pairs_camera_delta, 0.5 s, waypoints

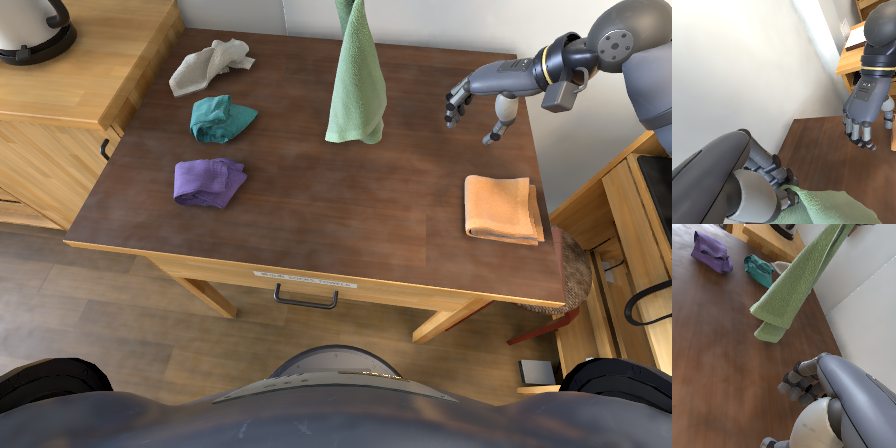R 229 -162 556, 0 47 88, -77 -57 31, 50, tips 15 14 124, 21 79 125, 4 79 125, -12 80 122, -27 82 110. L 31 -315 435, 17 44 88, -81 57 -13, 0, tips 16 -39 125, 23 -52 126, 4 -50 124, -12 -47 122, -27 -49 109. Base. Head 0 62. Camera 1348, 0 -47 -88

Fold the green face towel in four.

R: position x=+0 y=+0 z=+0 grip=+1 thumb thumb_x=+0 thumb_y=+0 thumb_z=+0 index index_x=+0 index_y=+0 index_z=+0 middle middle_x=+0 middle_y=+0 middle_z=+0 ring ring_x=+0 ring_y=+0 ring_z=+0 little little_x=+0 little_y=+0 little_z=+0 | L: position x=-30 y=-5 z=-26 rotation rx=-2.4 ry=-12.6 rz=-4.2 thumb thumb_x=+4 thumb_y=-36 thumb_z=-19 index index_x=-4 index_y=+22 index_z=-10 middle middle_x=+1 middle_y=+8 middle_z=-4 ring ring_x=+0 ring_y=+0 ring_z=+0 little little_x=+0 little_y=-1 little_z=+0 | base forward=+0 left=+0 turn_left=+0.0
